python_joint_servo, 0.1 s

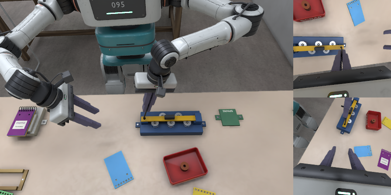R joints 80 35 -69 83 -77 89 124, 505 -94 146, -11 46 -88, 97 23 0, 51. L joints 95 38 -91 103 -81 77 73, 457 87 124, 3 -24 -97, 13 -96 24, 5. Torso joints 381. Base. Camera 851 111 730, -59 -3 -81, 2 100 -5
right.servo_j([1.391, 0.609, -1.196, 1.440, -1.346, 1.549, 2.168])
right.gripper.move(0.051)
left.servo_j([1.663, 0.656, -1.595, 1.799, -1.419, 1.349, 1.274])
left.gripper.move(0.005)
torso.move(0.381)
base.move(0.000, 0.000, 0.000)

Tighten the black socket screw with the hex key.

right.servo_j([1.390, 0.610, -1.195, 1.439, -1.346, 1.549, 2.166])
left.servo_j([1.684, 0.594, -1.616, 1.763, -1.424, 1.402, 1.302])
left.gripper.move(0.000)
